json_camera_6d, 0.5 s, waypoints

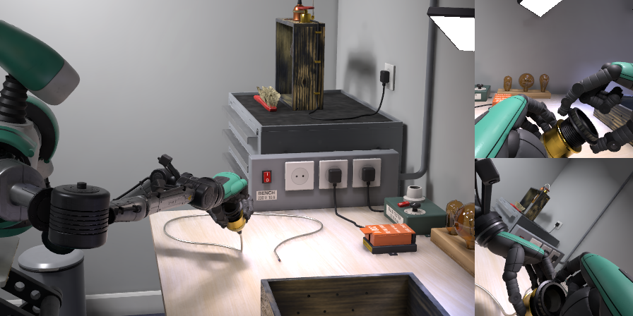R -16 112 1777, 24 64 73, 35 -76 54, 32, tips 16 14 124, 15 77 126, 7 44 63, -10 42 56, -22 42 51. L -8 137 1815, 40 72 -57, -90 43 -8, 40, tips 16 -19 124, 21 -73 125, 4 -75 125, -12 -68 122, -28 -70 109. Camera 1455, 0 -97 -24
{"right": {"position": [-0.016, 0.112, 1.777], "rotation": [-0.904, -0.127, 0.409, 0.353, -0.761, 0.545], "gripper": 0.032, "thumb": [0.016, 0.014, 0.124], "index": [0.015, 0.077, 0.126], "middle": [0.007, 0.044, 0.063], "ring": [-0.010, 0.042, 0.056], "little": [-0.022, 0.042, 0.051]}, "left": {"position": [-0.008, 0.137, 1.815], "rotation": [-0.182, -0.545, -0.818, -0.900, 0.427, -0.085], "gripper": 0.040, "thumb": [0.016, -0.019, 0.124], "index": [0.021, -0.073, 0.125], "middle": [0.004, -0.075, 0.125], "ring": [-0.012, -0.068, 0.122], "little": [-0.028, -0.070, 0.109]}}

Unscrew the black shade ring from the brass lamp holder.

{"right": {"position": [-0.017, 0.112, 1.777], "rotation": [-0.966, 0.225, 0.127, -0.086, -0.743, 0.663], "gripper": 0.017, "thumb": [0.016, 0.025, 0.123], "index": [0.016, 0.067, 0.124], "middle": [0.007, 0.045, 0.063], "ring": [-0.010, 0.042, 0.056], "little": [-0.021, 0.042, 0.051]}, "left": {"position": [-0.008, 0.137, 1.815], "rotation": [-0.181, -0.545, -0.818, -0.901, 0.426, -0.085], "gripper": 0.025, "thumb": [0.017, -0.039, 0.120], "index": [0.021, -0.060, 0.122], "middle": [0.004, -0.069, 0.123], "ring": [-0.012, -0.068, 0.122], "little": [-0.028, -0.069, 0.109]}}
